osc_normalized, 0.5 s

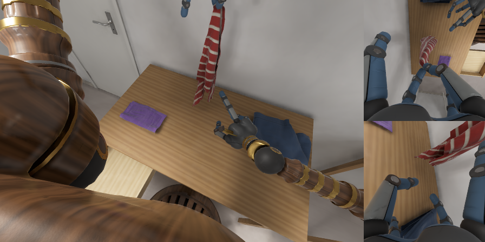R 521 3 975, 65 54 -53, 71 -68 17, 50, tips 0 -35 179, 146 0 158, 0 35 179, -144 0 159. L 665 177 1371, 12 -2 -99, -66 -75 -7, 0, tips 0 8 180, 116 0 177, -2 -10 180, -115 0 177. Base. Head 26 59. Camera 98 29 1594, 46 22 -86, 43 -90 0

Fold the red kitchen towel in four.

[0.032, 0.084, 0.084, 0.300, -0.178, -0.212, 0.49, 0.000, 0.000, 0.000, 0.000, 0.000, 0.000, 0.000, 0.000, 0.000, 0.000, 0.000, 0.000, 0.024, -0.039, 0.085, -0.024, -0.039, 0.291, 1.00, 0.000, 0.000, 0.000, 0.000, 0.000, 0.000, 0.000, 0.000, 0.000, 0.000, 0.000, 0.000, 0.000, 0.000, 0.000, 0.000, 0.000]
